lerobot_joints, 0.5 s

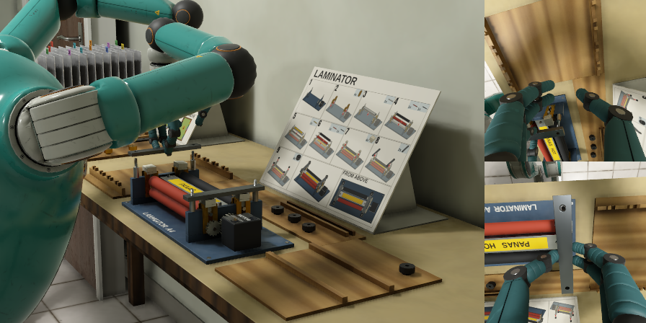R joints 127 19 -69 84 98 -95 4, 411 147 925, 0 3 -100, 1 100 2, 17, tips 0 -17 145, 12 17 146, -12 17 146. L joints 147 78 -113 99 -64 81 27, 522 262 953, -1 0 -100, 96 -27 -1, 32, tips 0 25 145, 12 -24 147, -12 -24 147. Torso joints 366. Base. Camera -275 -1378 1308, 48 84 -24, 87 -50 0
{"right_j1.pos": 127.2, "right_j2.pos": 18.7, "right_j3.pos": -68.9, "right_j4.pos": 83.9, "right_j5.pos": 97.7, "right_j6.pos": -95.4, "right_j7.pos": 4.0, "right_grip.pos": 13, "right_thumb_x.pos": 0.0, "right_thumb_y.pos": -16.9, "right_thumb_z.pos": 144.5, "right_index_x.pos": 11.5, "right_index_y.pos": 16.6, "right_index_z.pos": 146.1, "right_middle_x.pos": -11.5, "right_middle_y.pos": 16.7, "right_middle_z.pos": 146.0, "left_j1.pos": 147.4, "left_j2.pos": 77.6, "left_j3.pos": -113.2, "left_j4.pos": 98.6, "left_j5.pos": -63.7, "left_j6.pos": 81.4, "left_j7.pos": 26.8, "left_grip.pos": 26, "left_thumb_x.pos": 0.0, "left_thumb_y.pos": 25.3, "left_thumb_z.pos": 145.4, "left_index_x.pos": 11.5, "left_index_y.pos": -24.0, "left_index_z.pos": 146.7, "left_middle_x.pos": -11.5, "left_middle_y.pos": -24.0, "left_middle_z.pos": 146.5, "t1.pos": 366.5, "forward.pos": 0.0, "left.pos": 0.0, "turn_left.pos": 0.0}

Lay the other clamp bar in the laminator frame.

{"right_j1.pos": 126.4, "right_j2.pos": 18.6, "right_j3.pos": -69.3, "right_j4.pos": 84.2, "right_j5.pos": 96.9, "right_j6.pos": -94.5, "right_j7.pos": 4.1, "right_grip.pos": 1, "right_thumb_x.pos": 0.0, "right_thumb_y.pos": -0.9, "right_thumb_z.pos": 137.5, "right_index_x.pos": 11.5, "right_index_y.pos": 3.6, "right_index_z.pos": 141.1, "right_middle_x.pos": -11.5, "right_middle_y.pos": 3.3, "right_middle_z.pos": 141.3, "left_j1.pos": 147.4, "left_j2.pos": 77.5, "left_j3.pos": -113.2, "left_j4.pos": 98.6, "left_j5.pos": -63.7, "left_j6.pos": 81.4, "left_j7.pos": 26.8, "left_grip.pos": 25, "left_thumb_x.pos": 0.0, "left_thumb_y.pos": 25.4, "left_thumb_z.pos": 145.4, "left_index_x.pos": 11.5, "left_index_y.pos": -23.3, "left_index_z.pos": 146.6, "left_middle_x.pos": -11.5, "left_middle_y.pos": -23.3, "left_middle_z.pos": 146.4, "t1.pos": 366.5, "forward.pos": 0.1, "left.pos": 0.2, "turn_left.pos": 0.0}
